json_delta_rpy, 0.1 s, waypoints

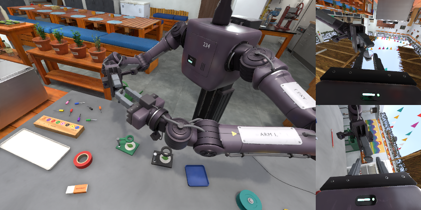R 547 83 1108, 16 98 12, 2 -13 99, 46. L 539 105 1114, 35 -93 12, 93 36 3, 29. Camera 649 470 1384, -42 -64 -64, -86 50 6

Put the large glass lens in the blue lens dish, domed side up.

{"right": {"position": {"x": 3.3, "y": -8.3, "z": -1.5}, "rotation": {"roll": 0.0, "pitch": -0.2, "yaw": 0.0}}, "left": {"position": {"x": -1.7, "y": 4.4, "z": 0.3}, "rotation": {"roll": 0.5, "pitch": 0.3, "yaw": 0.1}, "grip": 0.22}}
